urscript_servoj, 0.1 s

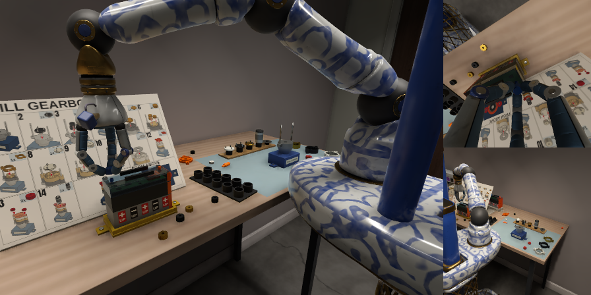R joints -62 51 9 57 -7 72 29, 299 556 141, 0 0 -100, 75 66 0, 13, tips 0 -14 145, 13 8 146, -13 8 146. Torso joints 594. Base. Camera -203 594 332, 81 -50 -30, -52 -85 2
servoj([-1.0900, 0.8986, 0.1567, 0.9871, -0.1260, 1.2612, 0.5075])
rq_move(232)
set_thumb([0.000, -0.014, 0.145])
set_index([0.013, 0.008, 0.146])
set_middle([-0.013, 0.008, 0.146])
set_torso([0.594])
set_base([0.000, 0.000, 0.0000])

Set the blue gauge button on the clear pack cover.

servoj([-1.0884, 0.9068, 0.1583, 0.9983, -0.1235, 1.2476, 0.5070])
rq_move(255)
set_thumb([0.000, -0.007, 0.143])
set_index([0.002, 0.002, 0.141])
set_middle([-0.002, 0.003, 0.141])
set_base([0.000, 0.000, 0.0001])
